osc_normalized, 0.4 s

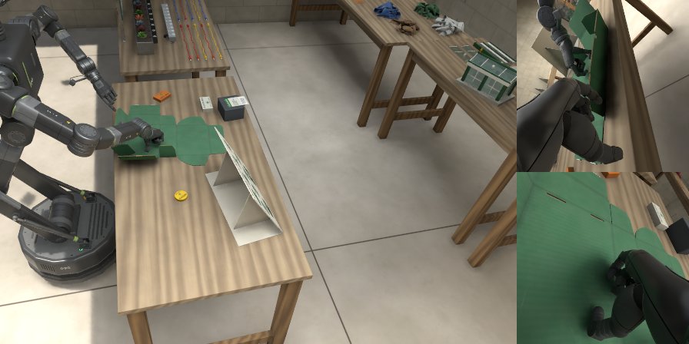R 494 -30 -1, 1 -1 -100, 45 89 0, 29, tips 16 16 107, 16 77 107, 6 44 75, -10 40 66, -21 39 60. L 300 246 49, 41 -2 -91, -33 93 -17, 52, tips 15 -1 125, 15 -92 125, 6 -44 74, -10 -40 66, -21 -39 60. Base. Camera 597 -1570 1324, 20 69 -70, 98 -19 9

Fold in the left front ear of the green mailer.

[0.003, 0.001, -0.002, 0.000, 0.000, 0.000, 0.38, 0.000, 0.000, 0.000, 0.000, 0.000, 0.000, 0.000, 0.000, 0.000, 0.000, 0.000, 0.000, 0.000, 0.000, 0.000, 0.271, 0.001, 0.071, 0.050, 0.100, -0.126, -0.08, 0.000, 0.000, 0.000, 0.000, 0.000, 0.000, 0.000, 0.000, 0.000, 0.000, 0.000, 0.000, 0.000, 0.000, 0.000, 0.000, 0.000, 0.000]
